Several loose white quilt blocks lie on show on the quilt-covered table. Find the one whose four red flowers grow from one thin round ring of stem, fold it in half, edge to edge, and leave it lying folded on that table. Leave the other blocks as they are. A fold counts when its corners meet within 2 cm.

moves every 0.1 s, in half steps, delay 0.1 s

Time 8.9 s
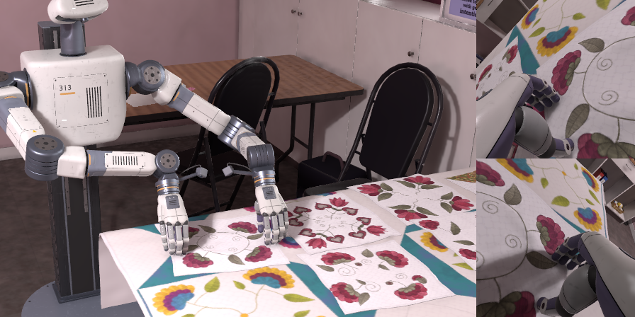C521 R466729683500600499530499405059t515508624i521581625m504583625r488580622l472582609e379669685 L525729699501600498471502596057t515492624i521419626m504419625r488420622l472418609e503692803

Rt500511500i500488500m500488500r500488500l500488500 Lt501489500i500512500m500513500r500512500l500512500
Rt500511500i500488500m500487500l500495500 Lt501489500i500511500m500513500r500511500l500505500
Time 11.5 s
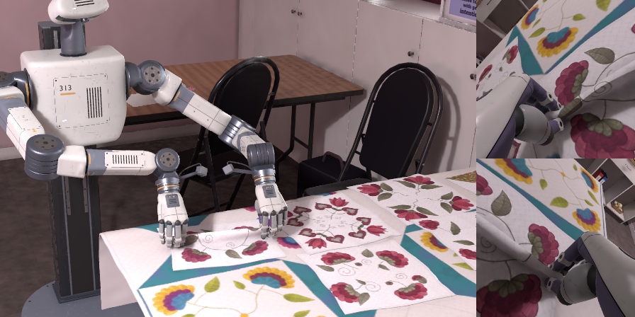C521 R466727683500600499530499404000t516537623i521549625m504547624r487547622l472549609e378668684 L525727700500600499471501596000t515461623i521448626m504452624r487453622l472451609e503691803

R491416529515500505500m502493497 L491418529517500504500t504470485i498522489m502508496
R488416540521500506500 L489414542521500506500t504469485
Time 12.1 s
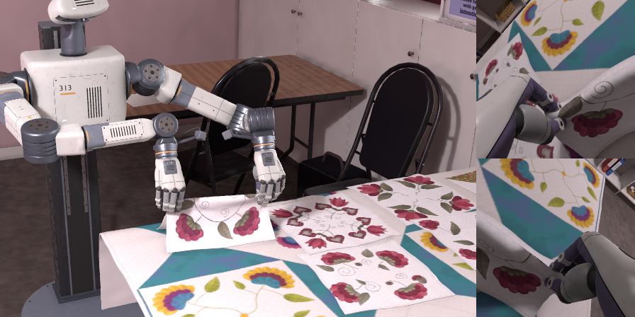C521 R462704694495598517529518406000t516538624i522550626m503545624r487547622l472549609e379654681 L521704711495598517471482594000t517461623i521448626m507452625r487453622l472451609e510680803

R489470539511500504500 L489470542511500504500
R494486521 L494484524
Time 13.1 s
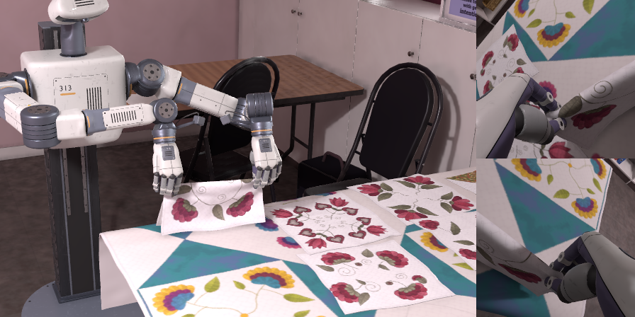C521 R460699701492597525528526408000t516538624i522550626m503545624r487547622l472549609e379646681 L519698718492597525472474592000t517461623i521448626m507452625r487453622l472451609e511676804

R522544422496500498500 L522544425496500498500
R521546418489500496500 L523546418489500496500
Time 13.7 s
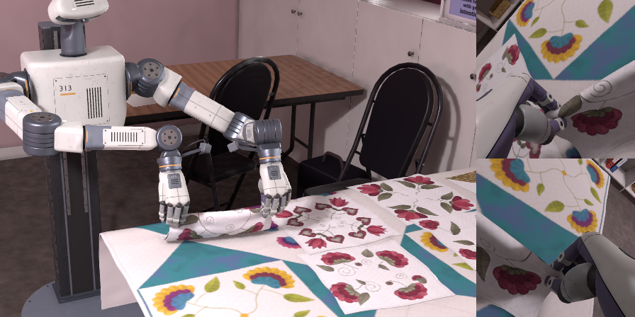C521 R467712680495598517529518406000t516538624i522551626m503545624r487547622l472549609e379652681 L526712696494598517471482594000t517461623i521448626m507452625r487453622l472451609e507684787

R516548449478500493500 L516550449478500493500
R511538461481500493500e502536509 L511540461481500493500
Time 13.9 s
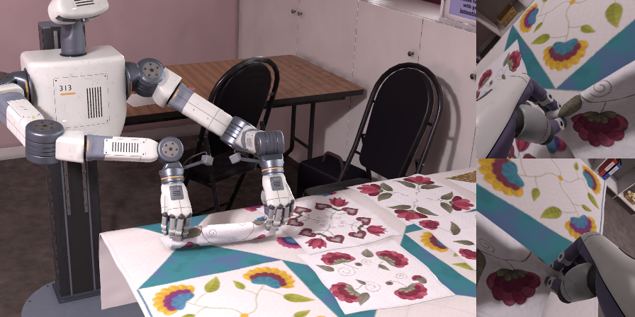C521 R469718673497599510529511405000t516538624i522550626m503545624r487547622l472549609e380657683 L528718689496599510471489595000t517461623i521448626m507452625r487453622l472451609e505687785

R507528475485500495500e499536508 L507526475485498495500
R504520483 L505518485489498496500
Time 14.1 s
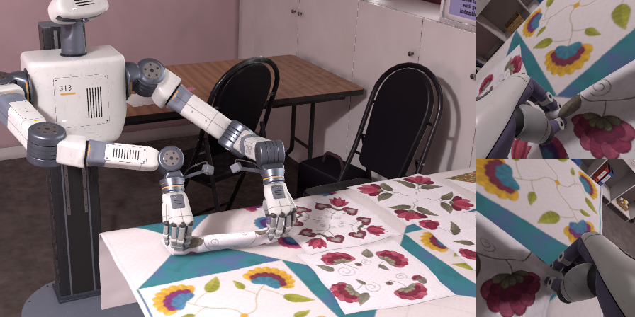C521 R470722668499600503530503405000t516538624i522550626m503545624r487547622l472549609e381660684 L530722684499600503471496596000t517461623i521448626m507452625r487453622l472451609e503689784

R504508489495500497500 L503508492
hold
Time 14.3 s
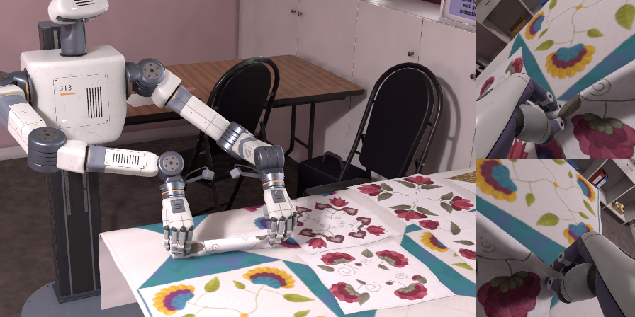C521 R471724666500600500530500404000t516538624i522550626m503545624r487547622l472549609e381663684 L530724682500600500470500596000t517461623i521448626m507452625r487453622l472451609e502691784

R500500500 L500502500
hold
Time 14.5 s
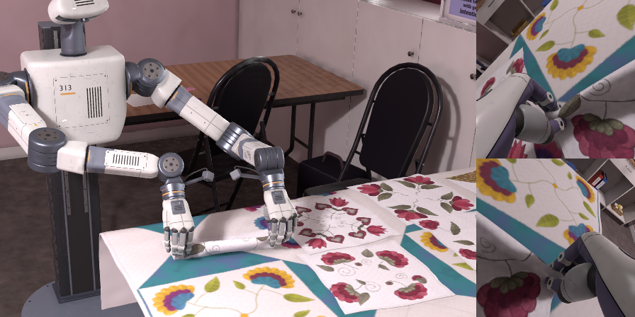C521 R471724665501600499530499405000t516538624i522550626m503545624r487547622l472549609e381663684 L530724682500600499470501595000t517461623i521448626m507452625r487453622l472451609e502691784

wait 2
Rt502525489i498484493m502497498r499504501l499504501 Lt502476489i498517492m498506496r499496500l499496501
Rt500504497i499504500m501514502r499518502l497515502 Lt500497497i500495500m497489500r499482502l497484502
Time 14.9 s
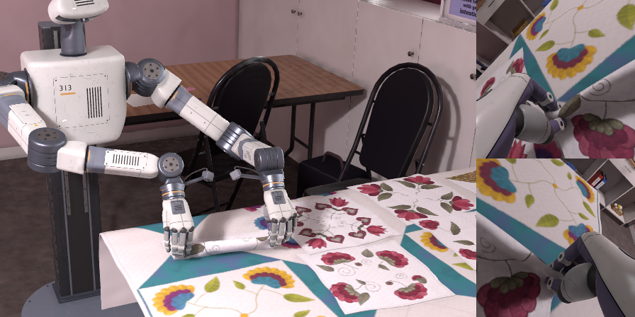C521 R471725666501600499530499404000t516538624i522550626m503545624r487547622l472549609e381663684 L530724682500600499470501595000t517461623i521448626m507452625r487453622l472451609e502691784

Rt499480501i501527501m499533503r499532501l499529501 Lt499521501i500476501m499474501r499473501l498471501
Rt499471501i502529499m500533502r499529499l501526500 Lt499529502i500474500m499471502r500468500l501471499
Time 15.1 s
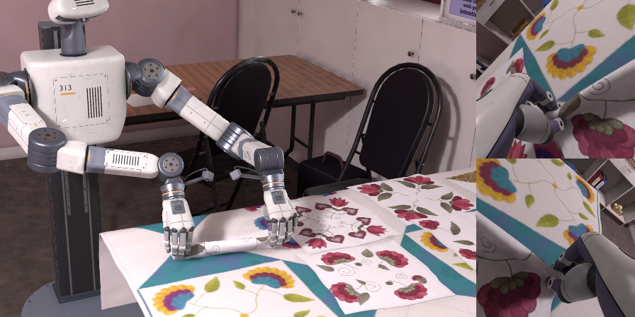C521 R471725666501600499530499404000t516539623i519553626m504548625r487553623l471554611e381663684 L530724682500600499470501595000t516460623i521446626m505450625r487447623l471446611e502691784

Rt499472502i501525499m501520499r501517498l503520498 Lt499529502i499480499m500481500r501481498
Rt500486500m501510498r501508498l502510498 Lt499514500i500488498m499488499r501491498l502490498
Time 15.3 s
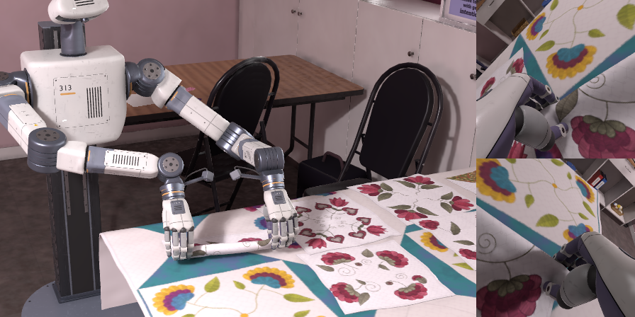C521 R471725666501600499530499404034t515524624i521572627m503573627r486575623l470575611e380663684 L530724682500600499470501595032t516476624i521429627m505429626r486426623l470424611e502691784

Rt500496500 Lt500504500i500494499r501497499l501496499
Rr501502500
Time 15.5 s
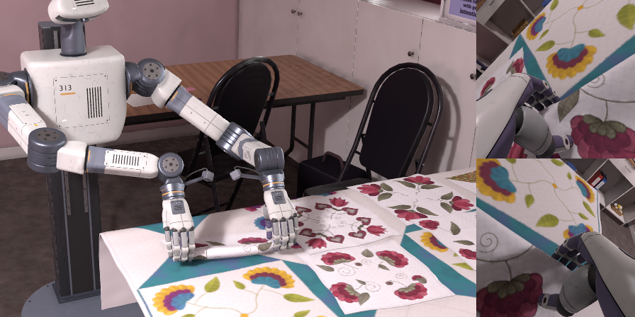C521 R471725666501600499530499404055t515511625i521582626m504580626r487581622l472583610e380663684 L530724682500600499470501595053t515489624i521421626m504421626r487418622l472417610e502691784

Rl500501500 Lr500499500
hold
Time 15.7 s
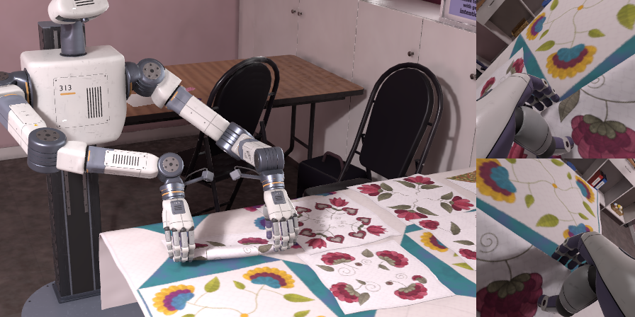C521 R471724666501600499530499404058t515510625i521583626m504583625r488583622l472585609e380663684 L530724682500600499470501595057t515490625i521417625m504417625r488416622l472415609e502691784

R502504493497500500500 L502502493497500500500
R505508485493500498500 L505508485493500498500
R506512479490500498500 L506512479492500497500
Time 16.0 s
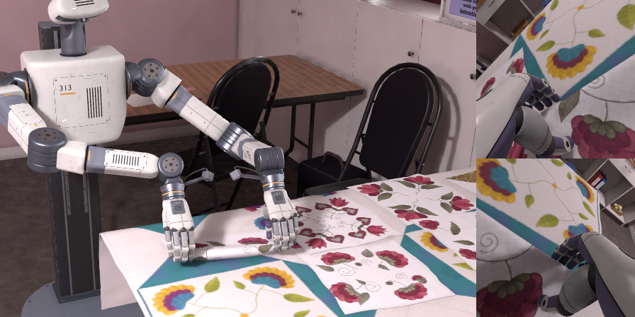C521 R471725665501600498530498404058t515510625i521583626m504583625r488583622l472585609e381663684 L530724682500600498470502595057t515490625i521417625m504417625r487416622l472415609e502691784

R506514479493500498500 L506516479493500498500
R505512482494500500500 L504512483496500498500
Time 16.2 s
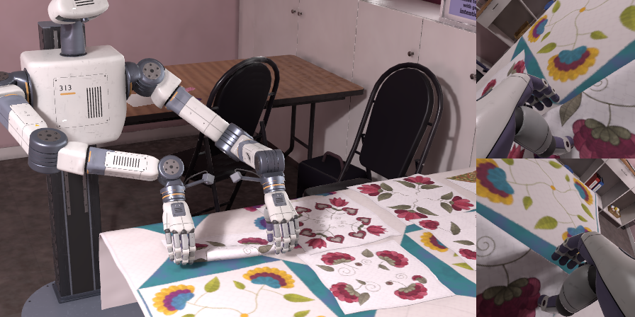C521 R472726663502600495529495405058t515510625i521583626m504583625r488583622l472585609e381664685 L531726680501600495470505595057t515490625i521417625m504417625r487416622l472415609e501692783

R504506489 L504506489
R503502495
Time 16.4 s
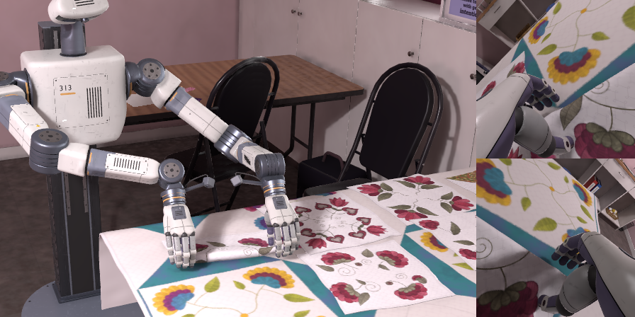C521 R472727661502600493529493405058t515510625i521583626m504583625r488583622l472585609e382664686 L532727678502600493470507595057t515490625i521417625m504417625r487416622l472415609e501692782

R500500494
R500494494 L501494499
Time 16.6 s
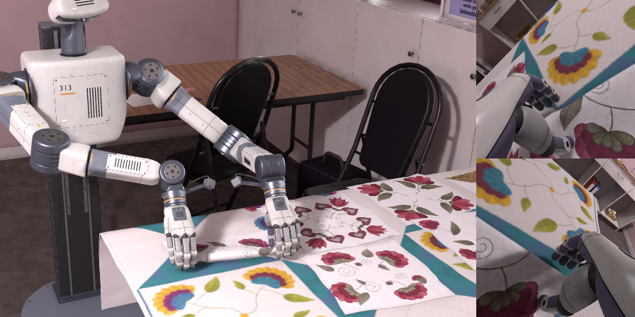C521 R473727660502600493529493405058t515510625i521583626m504583625r488583622l472585609e382664686 L532727677502600493470507595057t515490625i521417625m504417625r487416622l472415609e500693781

R502486496 L501486499
R497462497501500499500 L503462500
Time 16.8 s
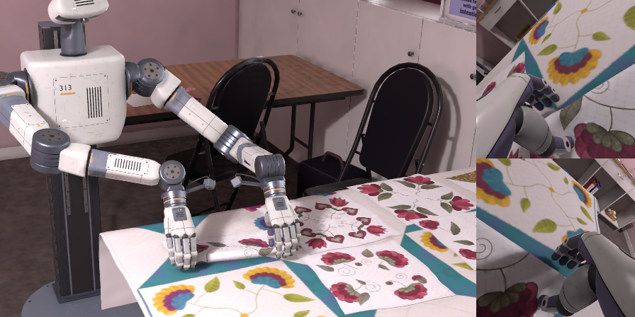C521 R473727660502600493530493405058t515510625i521583626m504583625r488583622l472585609e382664686 L532727677502600493470507595057t515490625i521417625m504417625r487416622l472415609e500692781

R491436502 L505434506
R475420508503500500500 L514418519501500501500
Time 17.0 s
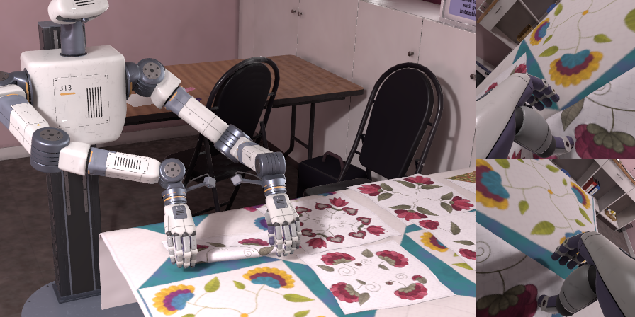C521 R473725660502600493530493405058t515510625i521583626m504583625r488583622l472585609e382663685 L532724677502600494470507595057t515490625i521417625m504417625r487416622l472415609e501692781

R458422521504500502500 L524424540504500502500
R444436536507500502500 L529436560507500502500
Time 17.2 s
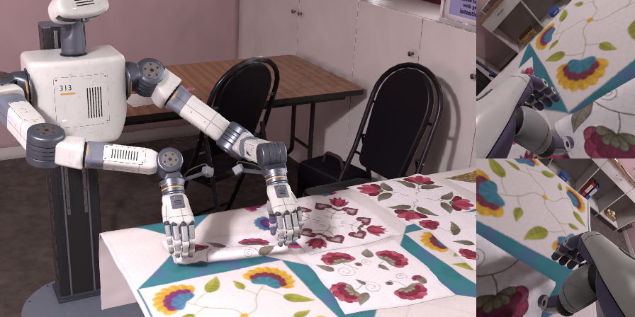C521 R471716660502600494530493405058t515510625i521583626m504583625r488583622l472585609e379658682 L533716678502600494470507595057t515490625i521417625m504417625r487416622l472415609e503689781

R439448554508500503500e451482469 L525448577508500503500
R439462567 L517462586507500502500
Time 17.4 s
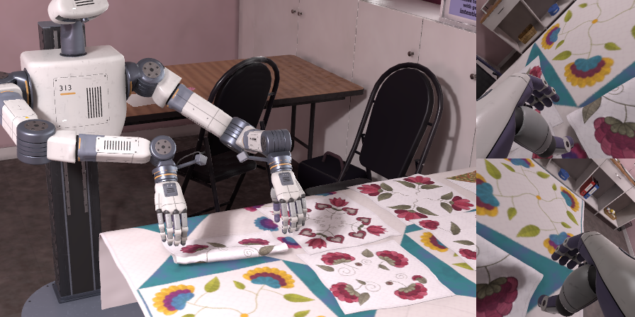C521 R465710663502600495529495405058t515510625i521583626m504583625r488583622l472585609e374655678 L536710684502600496470505595057t515490625i521417625m504417625r487416622l472415609e505686784

R444472573504500502500 L513474590
R452484572 L506484585
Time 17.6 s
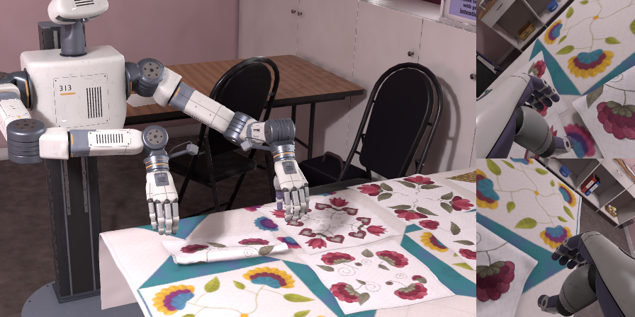C521 R459705669501600497530497404058t515510625i521583626m504583625r488583622l472585609e370654676 L538705692501600498470502595057t515490625i521417625m504417625r487416622l472415609e508683791

R462492568 L500490575
R474498549 L497496551
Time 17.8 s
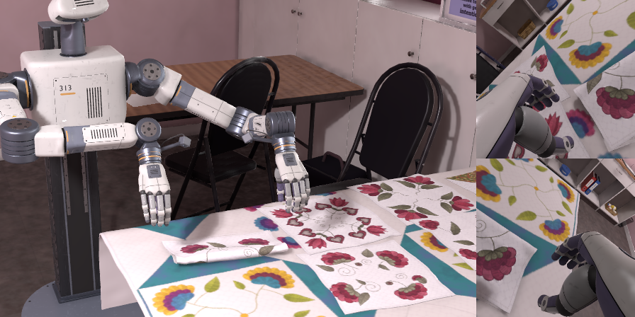C521 R454703676501600498530498404058t515510625i521583626m504583625r488583622l472585609e367653674 L538703701501600498470502595057t515490625i521417625m504417625r487416622l472415609e509681800

R489500523 L497498524
R497502505
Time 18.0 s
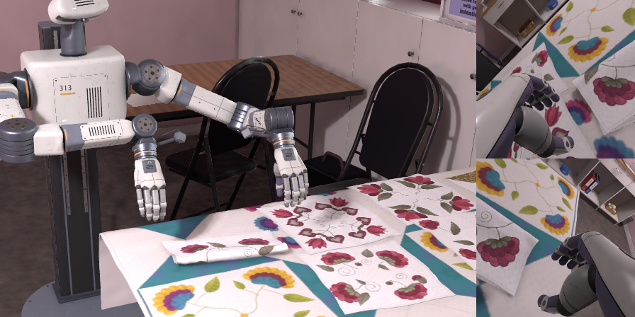C521 R451703682501600498530498404058t515510625i521583626m504583625r488583622l472585609e366653674 L538703707501600498470502595057t515490625i521417625m504417625r487416622l472415609e509680806

hold
L501502499
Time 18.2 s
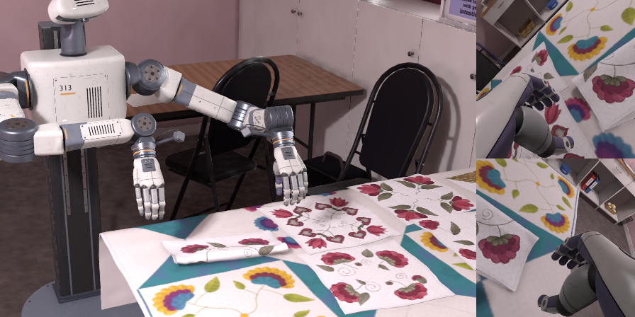C521 R450703683501600498529498404058t515510625i521583626m504583625r488583622l472585609e366653674 L537703708501600499470502595057t515490625i521417625m504417625r487416622l472415609e509679807

hold
hold
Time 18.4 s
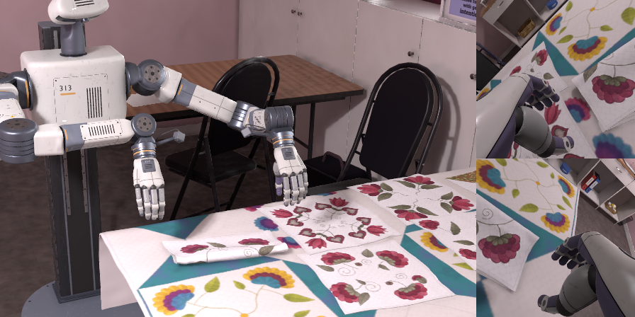C521 R450703683501600498529498404058t515510625i521583626m504583625r488583622l472585609e366653674 L538703708501600499470502595057t515490625i521417625m504417625r487416622l472415609e509679807

hold
L501502501
hold
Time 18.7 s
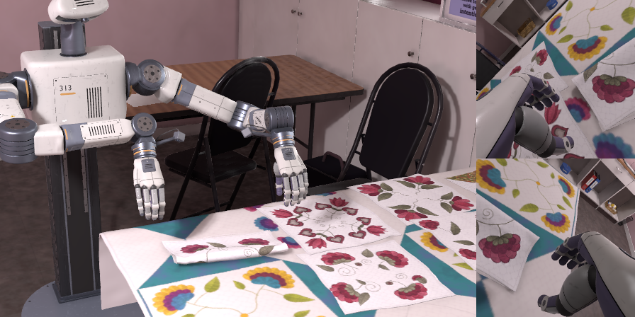C521 R450703683501600498529498404058t515510625i521583626m504583625r488583622l472585609e366653674 L538703708501600499470502595057t515490625i521417625m504417625r487416622l472415609e509679807

hold
hold
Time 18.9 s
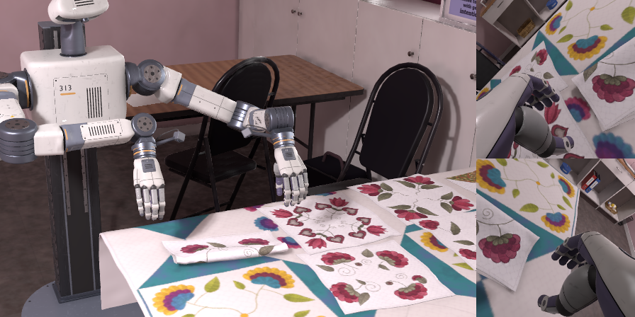C521 R450703683501600499530498404058t515510625i521583626m504583625r488583622l472585609e366653674 L538703708501600499470501595057t515490625i521417625m504417625r487416622l472415609e509679807

hold
hold
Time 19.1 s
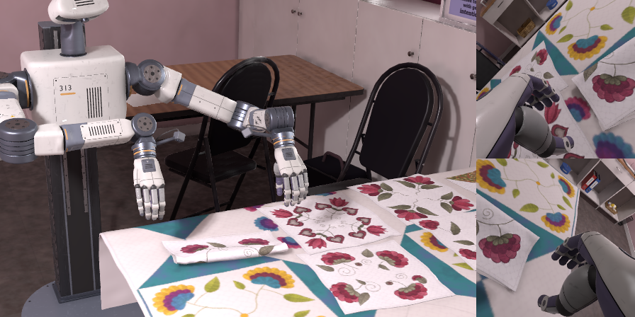C521 R451703683501600499530498404058t515510625i521583626m504583625r488583622l472585609e366653674 L538703708501600499470502595057t515490625i521417625m504417625r487416622l472415609e509679807

hold
hold
